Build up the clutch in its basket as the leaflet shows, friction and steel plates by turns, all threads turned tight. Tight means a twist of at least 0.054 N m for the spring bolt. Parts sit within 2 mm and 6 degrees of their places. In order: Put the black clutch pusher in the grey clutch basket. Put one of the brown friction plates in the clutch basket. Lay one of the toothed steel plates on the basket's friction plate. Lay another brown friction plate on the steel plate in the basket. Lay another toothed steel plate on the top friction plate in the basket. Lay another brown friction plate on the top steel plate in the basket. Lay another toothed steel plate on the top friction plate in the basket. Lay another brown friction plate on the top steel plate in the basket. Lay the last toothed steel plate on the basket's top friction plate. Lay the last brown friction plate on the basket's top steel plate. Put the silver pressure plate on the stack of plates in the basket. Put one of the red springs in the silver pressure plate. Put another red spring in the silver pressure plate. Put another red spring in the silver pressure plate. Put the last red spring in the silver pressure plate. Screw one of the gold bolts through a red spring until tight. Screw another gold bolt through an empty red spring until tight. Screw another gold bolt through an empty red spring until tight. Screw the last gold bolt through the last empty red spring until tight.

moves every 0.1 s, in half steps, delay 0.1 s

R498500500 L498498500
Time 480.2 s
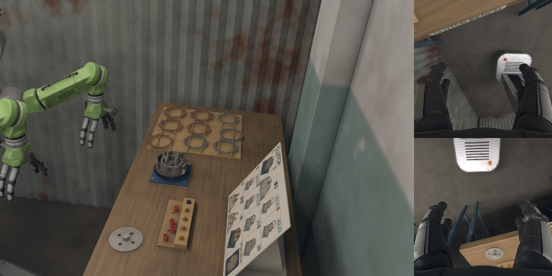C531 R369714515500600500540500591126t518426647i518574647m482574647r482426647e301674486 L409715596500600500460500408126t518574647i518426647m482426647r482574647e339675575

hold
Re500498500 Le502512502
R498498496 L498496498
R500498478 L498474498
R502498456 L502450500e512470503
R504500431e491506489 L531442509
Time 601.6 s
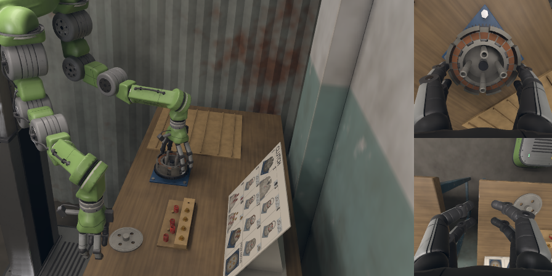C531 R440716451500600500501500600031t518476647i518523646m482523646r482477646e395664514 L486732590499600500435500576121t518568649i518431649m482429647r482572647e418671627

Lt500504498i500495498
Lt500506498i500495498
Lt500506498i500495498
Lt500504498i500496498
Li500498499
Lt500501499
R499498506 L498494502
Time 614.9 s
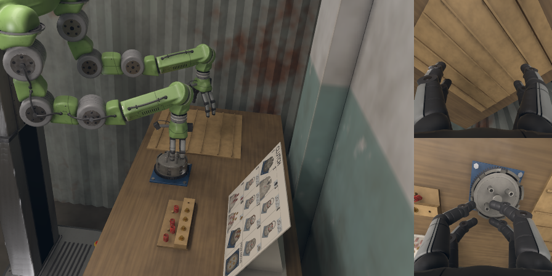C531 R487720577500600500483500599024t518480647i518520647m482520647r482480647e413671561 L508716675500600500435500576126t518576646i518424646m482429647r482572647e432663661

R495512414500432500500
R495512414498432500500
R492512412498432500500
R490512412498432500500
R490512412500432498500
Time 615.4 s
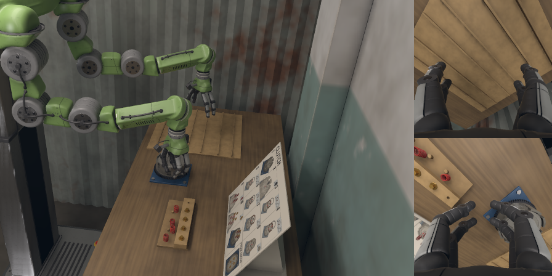C531 R487723554499600500428499570026t518479647i518521647m482521647r482480647e410670552 L508716675500600500436500576126t518576646i518424646m482429647r482572647e432663661

R490512411500430498500
R490510409500430500500
R490512407498432500500
R490512407498432498500
R490512405500432498500
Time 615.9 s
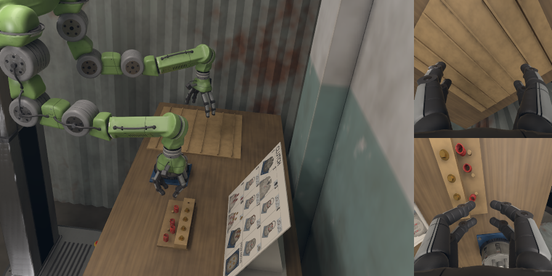C531 R485726530500600500401500513026t518479647i518521647m482521647r482480647e409668544 L508716675500600500436500576126t518576646i518424646m482429647r482572647e432663661

R490510403500430500500
R490510407500434500500
R490510412500438498500
R491510424498448498500e511498467
R493512442498460498500e512510473 Le504500500
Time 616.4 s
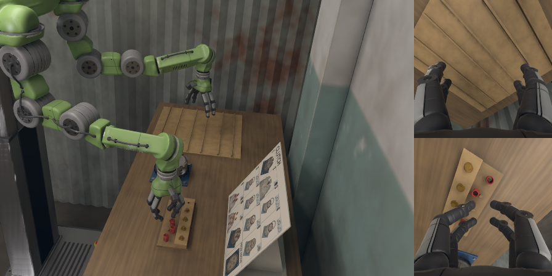C531 R483730505500600501411500454026t518479647i518521647m482521647r482480647e411665534 L508716675500600500436500576126t518576646i518424646m482429647r482572647e432663661

R495512464498474498500e509514483 Le504496500
R497510484e505510492 Le504494500
R498510496500496500500e506506497 Le504494500
R498506500
R498502500
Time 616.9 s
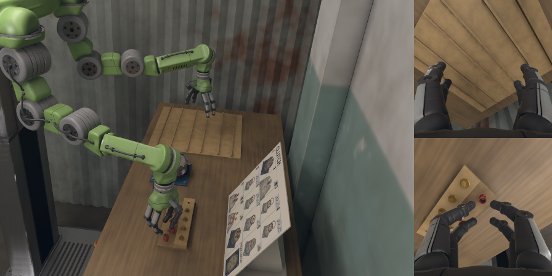C531 R482733496500600501423500436026t518479647i518521647m482521647r482480647e413667530 L508716674500600500436500576126t518576646i518424646m482429647r482572647e432663661

R498500500
hold
hold
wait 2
R498498502
R498498504
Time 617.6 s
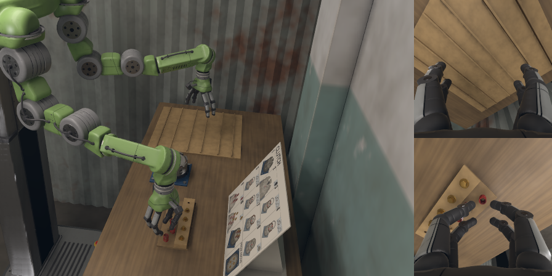C531 R482734496500600501423500436026t518479647i518521647m482521647r482480647e413667530 L508716675500600500436500576126t518576646i518424646m482429647r482572647e432663661

hold
hold
hold
R498512500
R498526502
R496528502
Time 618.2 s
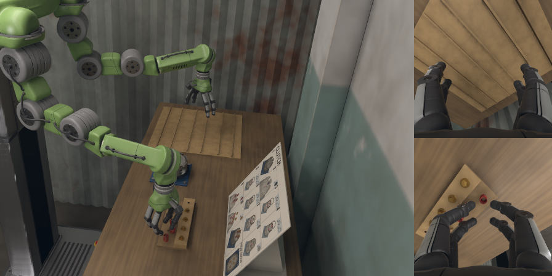C531 R482735496500600501423500436026t518479647i518521647m482521647r482480647e413668530 L508716675500600500436500576126t518576646i518424646m482429647r482572647e432663661

R498520500
R496512500
R498506500
hold
hold
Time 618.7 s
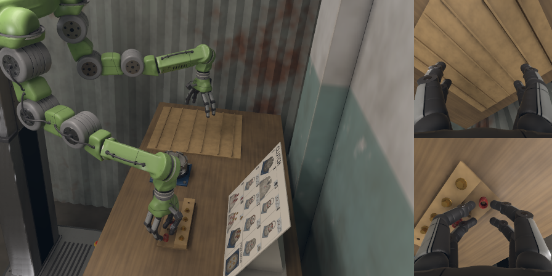C531 R482740496500600501423500436026t518479647i518521647m482521647r482480647e413670530 L508716674500600500436500576126t518576646i518424646m482429647r482572647e432663661

hold
Rt500506500i500495500m500495500r500505500
hold
Rt500506500i500495500m500495500r500506500
Rt500505500i500495500m500495500r500506500
Ri500495500m500495500
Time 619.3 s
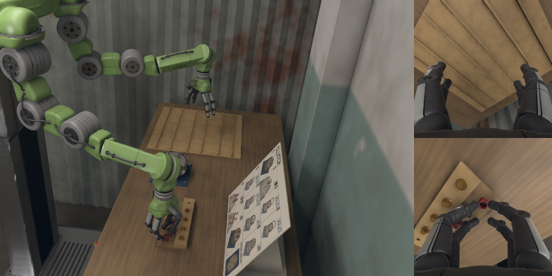C531 R482740496500600501423500436016t518485647i518517647m482516647r482485647e413670530 L508716675500600500436500576126t518576646i518424646m482429647r482572647e432663661

Rt500504498i500495498m500496498r500504498
Rt500507496i500490495m500492496r500508496
Rt500506497i500491496m500494497r500506497
R498490500t500508497i500489496m500494498r500506498
R498474500
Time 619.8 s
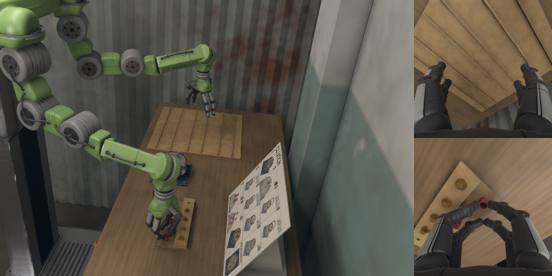C531 R482740496500600501423500436013t518487646i518515646m482508644r482493644e413670530 L508716674500600500436500576126t518576646i518424646m482429647r482572647e432663661

R497456508
R496440520 Le502506500
R494442551
R492458589
R490476615
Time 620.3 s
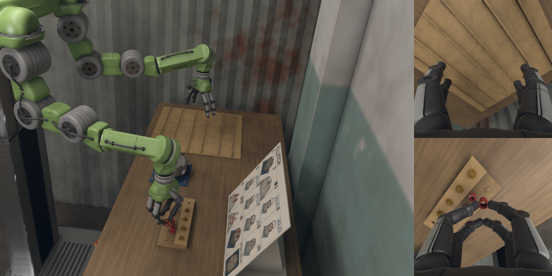C531 R482728504501600500423501436012t518487646i518515646m482507644r482494644e411667533 L508716674500600500435500576126t518576646i518424646m482429647r482572647e432664661

R491480623
R489482623
R489484623
R489484623
R491482623
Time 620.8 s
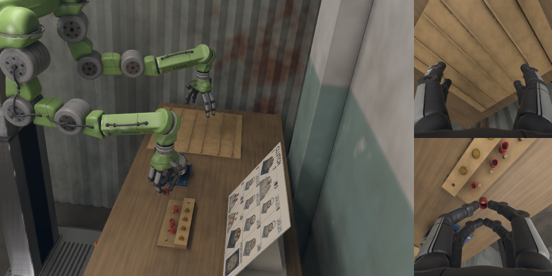C531 R479723536501600500423500436012t518487646i518515646m482507644r482494644e403668546 L508716675500600500436500576126t518576646i518424646m482429647r482572647e432664661

R490482621
R489482623
R489482623
R488482621502502500500
R490482617
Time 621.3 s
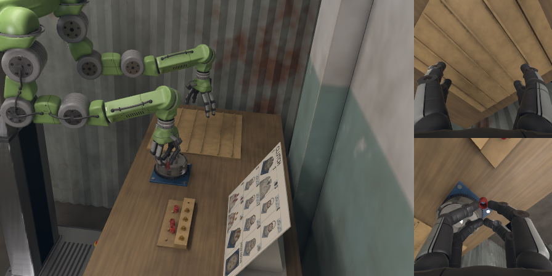C531 R477718569500600500423500436012t518487646i518515646m482507644r482494644e401668556 L508716675500600500436500576126t518576646i518424646m482429647r482572647e432664661

R489484611
R492486597
R492494575
R494504547
R496512520
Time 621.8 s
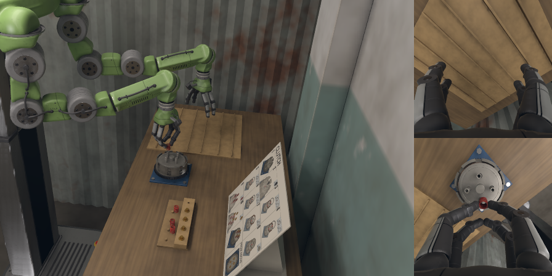C531 R475716594500600500423500437012t518487646i518515646m482507644r482494644e404667566 L508716675500600500436500576126t518576646i518424646m482429647r482572647e432664661

R496512504
R498506496
R498502496
hold
hold
hold
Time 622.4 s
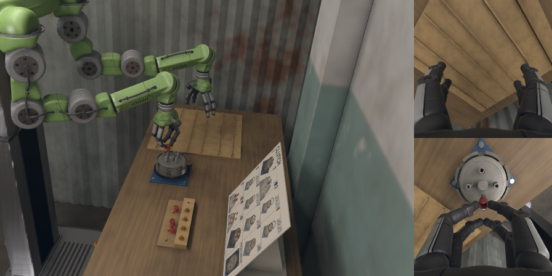C531 R475718596500600501423501436012t518487646i518515646m482507644r482494644e404668567 L508716675500600500436500576126t518576646i518424646m482429647r482572647e432664661

hold
hold
R498500496
R497500494
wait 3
R498498500
R498500500502500502500
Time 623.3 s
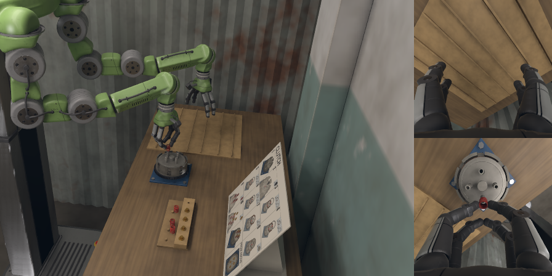C531 R475718595500600501423501436012t518487646i518515646m482507644r482494644e404669566 L508716675500600500436500576126t518576646i518424646m482429647r482572647e432664661

R498502500
R498506498
R498510498
R498514498
R498516498
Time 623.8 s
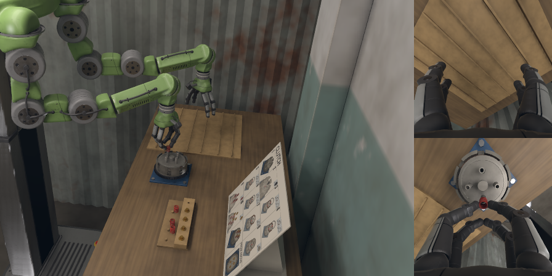C531 R475719596499600501423500436012t518487646i518515646m482507644r482494644e404669566 L508716675500600500436500576126t518576646i518424646m482429647r482572647e432664661

R498520498t500506498i500491497m500499499r500501499
R498516498t500503499i500494498m500502501r500498501
R498514498
R498510496t500504499
R498506496m500499500r500501500
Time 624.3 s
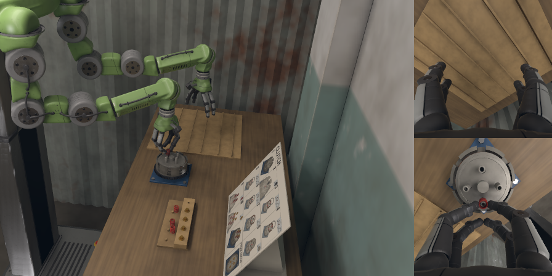C531 R475724596499600501423500436012t518487647i518515646m482508645r482492645e404671566 L508716675500600500436500576126t518576646i518424646m482429647r482572647e432664661

Rt500506498i500492498r500502499
Rm500497499r500503499
Rt500507497i500492497
hold
R498500498t500505498i500494498m500499499r500501499
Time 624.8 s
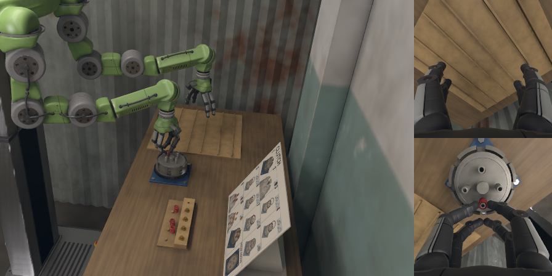C531 R475725596499600501423501436012t518487647i518514646m482507644r482493644e404672566 L508716675500600500436500576126t518576646i518424646m482429647r482572647e432664661

Rt500501500i500498500m500499500r500501500
Rt500499500i500501500m500501500r500499500
Rt500498500i500501500m500502500r500498500
Rt500498500i500502500m500503500r500497500
Rt500498500i500502500m500503500r500497500
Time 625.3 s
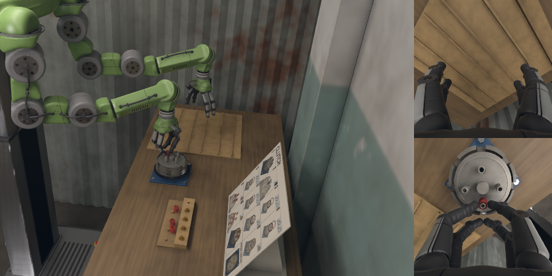C531 R475725596499600501423501436015t518485647i518516647m482508644r482492645e404672566 L508716675500600500436500576126t518576646i518424646m482429647r482572647e432664661

Rt500495500i500506500m500507501r500492501
Rt500495500i500505500m500509502r500490502
Ri500503500m500508502
Rm500506501r500494501
hold
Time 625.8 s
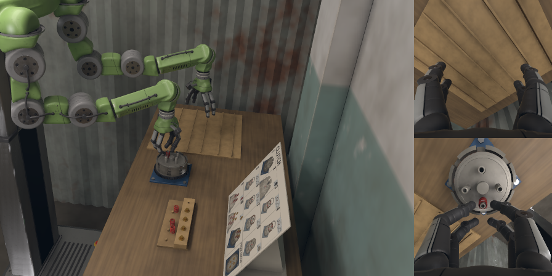C531 R475725596499600501423501436026t518479647i518521647m482517646r482483646e404672566 L508716675500600500436500576126t518576646i518424646m482429647r482572647e432664661

hold
Rr500499500
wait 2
R499476490500498500500
R500456476500494500500
R507462443500486500500
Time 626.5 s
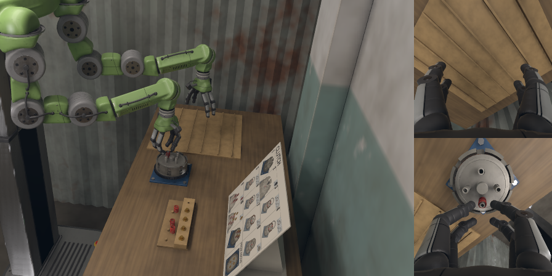C531 R475722595500600501424501436026t518479647i518521647m482520646r482479646e404671566 L508716675500600500436500576126t518576646i518424646m482429647r482572647e432664661

R512482411500480500500
R516498388500476500500
R518510382498474500500
R518518382498474498500
R516524386498474498500
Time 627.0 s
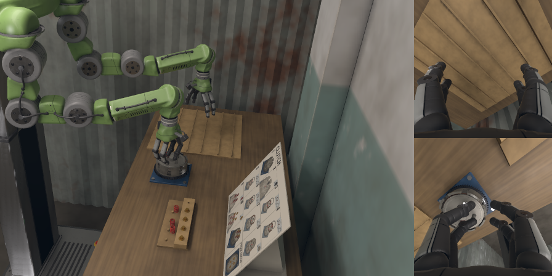C531 R480720569499600501438501422026t518479647i518521647m482520646r482479646e404668558 L508716675500600500436500576126t518576646i518424646m482429647r482572647e432664661

R516528386498474500500
R516530388498474500500
R517530392498476498500
R514528402498478498500e519496466
R511524423498484498500
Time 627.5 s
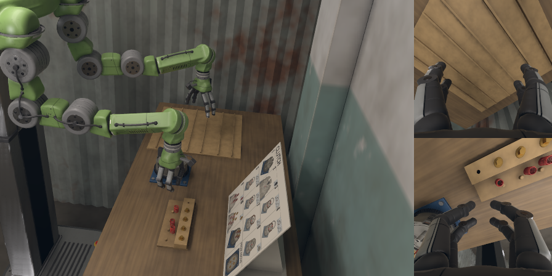C531 R485728540499600501458500409026t518479647i518521647m482520646r482479646e408668548 L508716675500600500436500576126t518576646i518424646m482429647r482572647e432664661

R508522447498488498500
R502520474
R499514490500498498500
R500508498
hold
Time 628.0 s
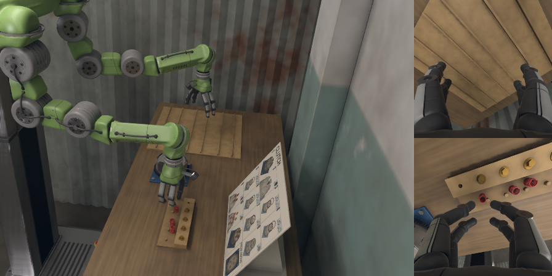C531 R486733530499600501465500406026t518479647i518521647m482520646r482479646e410669544 L508716675500600500436500576126t518576646i518424646m482429647r482572647e432663661

hold
R498500500
hold
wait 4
R498498502
hold
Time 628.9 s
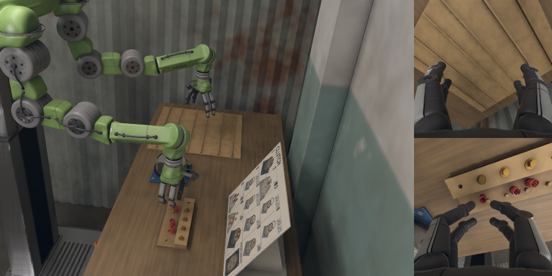C531 R487734530500600500465500406026t518479647i518521647m482520646r482479646e410669544 L508716675500600500436500576126t518576646i518424646m482429647r482572647e432663661

hold
hold
R498514500
R498526498
R498526498
R498520498
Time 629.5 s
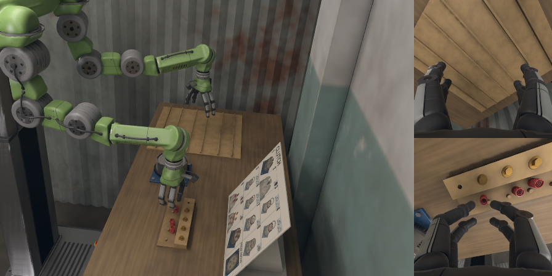C531 R487737530500600500465500406026t518479647i518521647m482520646r482479646e411670544 L508716675500600500436500576126t518576646i518424646m482429647r482572647e432663661

R496512500
R496506500
R498502500
hold
hold
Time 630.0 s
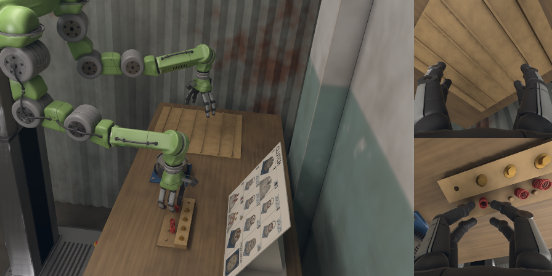C531 R487740530500600500465500406026t518479647i518521647m482520646r482479646e411672544 L508716675500600500436500576126t518576646i518424646m482429647r482572647e432663661

Rt500504499i500497500m500498500r500502500
Rt500506499i500495500m500496500r500505500
Rt500506500i500495500m500496500
Rt500505500i500495500m500496500r500505500
Rt500504500i500495500m500496500r500505500
Rm500496500
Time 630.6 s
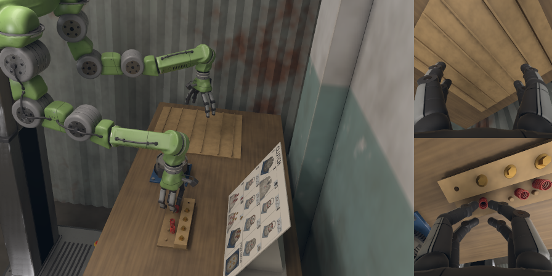C531 R487740530500600500465500406014t518486647i518516647m482516646r482485646e411672544 L508716675500600500436500576126t518576646i518424646m482429647r482572647e432663661

Ri500497498m500498499r500502499
Rt500505498i500492497m500495498r500505498
R498496500t500508497i500489496m500492497r500508497
R498484500r500507497
R496470500t500508497i500489496m500495498r500505498
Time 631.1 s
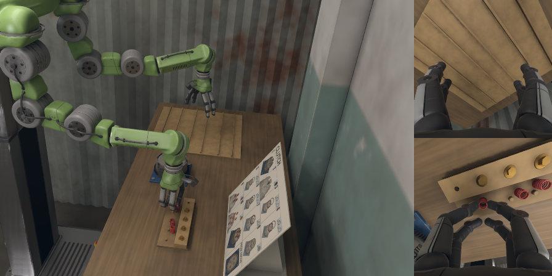C531 R487740530500600500465500406012t518487647i518514647m482509644r482492644e411672544 L508716675500600500436500576126t518576646i518424646m482429647r482572647e432663661

R497452508500506500500
R498440518500516500500
R500446542500536500500
R499458562500554500500
R500468574500564500500
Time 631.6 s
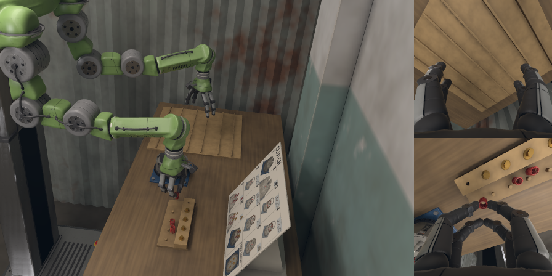C531 R487727537501600500448501415011t518487647i518514647m482507644r482494644e410668546 L508716675500600500436500576126t518576646i518424646m482429647r482572647e432663661

R503474578500566502500
R503476576500566502500
R504474574502566500500
R504474572502568500500
R504476570500568500500
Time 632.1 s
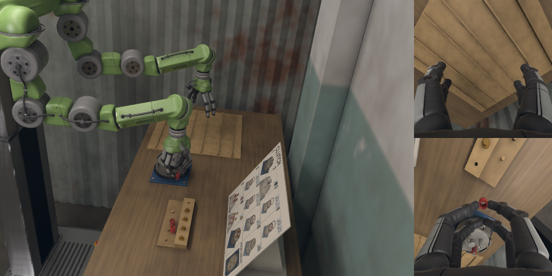C531 R488720557500600500408500460011t518487647i518514647m482507644r482494644e411669553 L508716675500600500436500576126t518576646i518424646m482429647r482572647e432663661

R504478570500566500500
R504480570502566500500
R506482568502566500500
R504488566500568500500
R503492564500566500500
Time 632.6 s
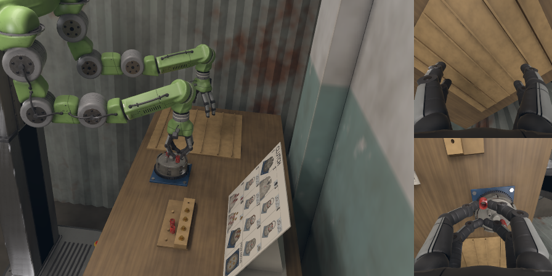C531 R490715576500600500402500521011t518487647i518514647m482507644r482494644e415669560 L508716675500600500436500576126t518576646i518424646m482429647r482572647e432663661

R503494562502566500500
R503496556502562500500
R502500548500554500500e514498525
R499504538500542498500e508498519
R498510526502530498500e505506514
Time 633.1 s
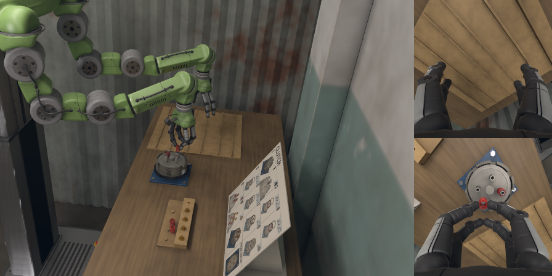C531 R491715591500600499428500569011t518487647i518514647m482507644r482494644e419669568 L508716675500600500436500576126t518576646i518424646m482429647r482572647e432663661

R497512512502518500500e504510506 Le504500500
R498512502
R498508498
hold
hold
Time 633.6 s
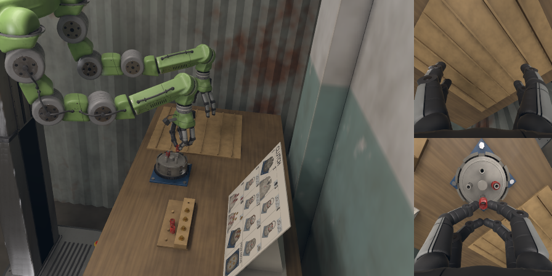C531 R491718594500600500436500577011t518487647i518514647m482507644r482494644e419671570 L508716675500600500436500576126t518576646i518424646m482429647r482572647e432663661

R498500498
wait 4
R496498496
hold
hold
hold
R498500496500500498500
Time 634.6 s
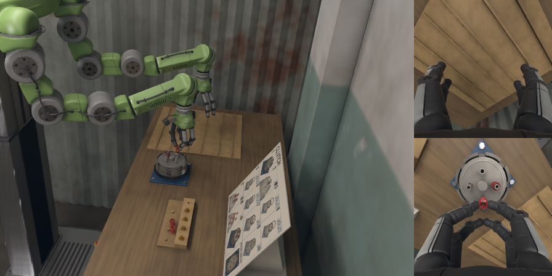C531 R491718594500600500436500577011t518487647i518514647m482507644r482494644e419671569 L508716675500600500436500576126t518576646i518424646m482429647r482572647e432663661

R498500496500500496500
R496502498
R496504498
R498510498
R498514498
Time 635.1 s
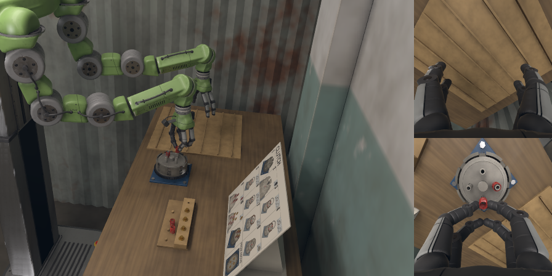C531 R491719594502600500436501577011t518487647i518514647m482507644r482494644e418672569 L508716675500600500436500576126t518576646i518424646m482429647r482572647e432663661

R498516498
R498518498
R498516498
R498514498
R496510496
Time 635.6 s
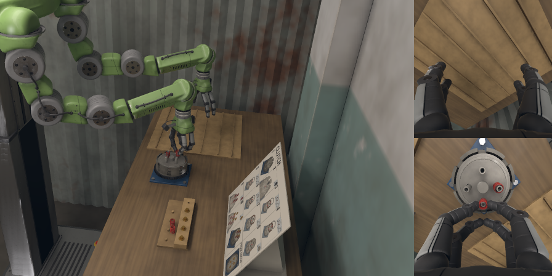C531 R491724594501600499436501577011t518487647i518514647m482507644r482494644e418675569 L508716675500600500436500576126t518576646i518424646m482429647r482572647e432663661

R496506496
hold
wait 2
Rt500504499i500495499m500499500r500501500
Rt500499500i500499500m500499500r500501500
Ri500501500m500501500r500499500
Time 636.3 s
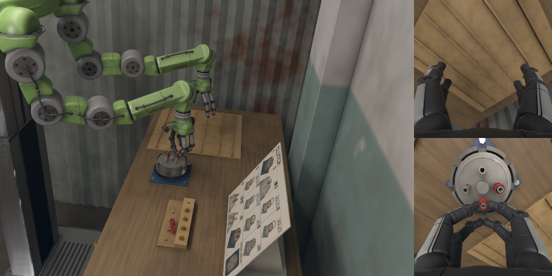C531 R491725594502600500436501577011t518487647i518514647m482507644r482493644e418675569 L508716675500600500436500576126t518576646i518424646m482429647r482572647e432663661

Rt500498500i500501500m500502500r500498500
Rt500498500i500502500m500503500r500497500
Rt500497500i500503500m500503500r500497500
Rt500494499i500506499m500508501r500491501
Ri500504500m500509502r500490502
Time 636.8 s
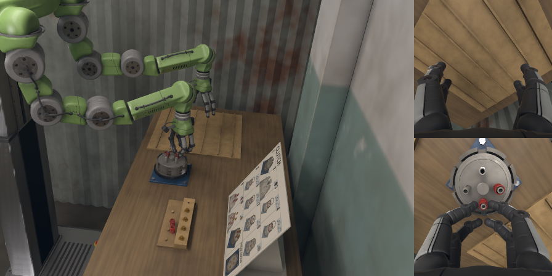C531 R491725594502600499436501577017t518484647i518517647m482510644r482491644e418675569 L508716675500600500436500576126t518576646i518424646m482429647r482572647e432663661

Rt501497500i500502500m500508502r500491502
R498498498m500505502
Rm500503501r500497501
hold
hold
R497476490502494500500m500501500
